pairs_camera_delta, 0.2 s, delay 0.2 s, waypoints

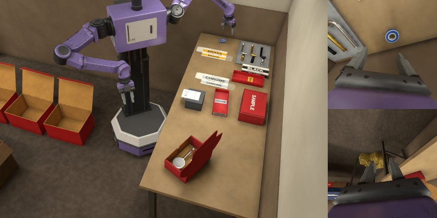R -215 -49 1821, 12 90 42, 94 -24 24, 40. L 514 -627 2366, 17 52 84, -67 -56 49, 82. Base. Camera 1440, 2 -67 -74

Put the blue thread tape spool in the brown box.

R: position x=+0 y=+1 z=+0 rotation rx=-0.3 ry=+0.1 rz=+0.1 | L: position x=-28 y=+37 z=+69 rotation rx=-0.2 ry=+0.4 rz=+0.3 | base forward=+0 left=+0 turn_left=+0.0
